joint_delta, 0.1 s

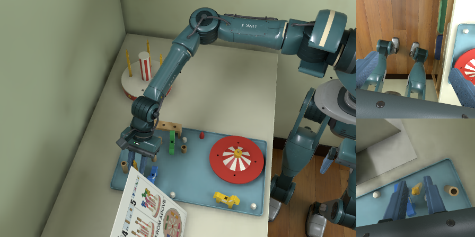R joints 89 84 -108 76 -80 45 -13, 475 -598 903, 45 0 -89, 2 -100 1, 26. L joints 100 8 -85 102 -79 94 -85, 349 -47 1060, 0 0 -100, 0 -100 0, 110. Torso joints 415. Base. Camera 877 -272 1870, -53 -24 -82, -40 91 -1

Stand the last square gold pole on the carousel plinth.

R500500500500502500496500 B500500500
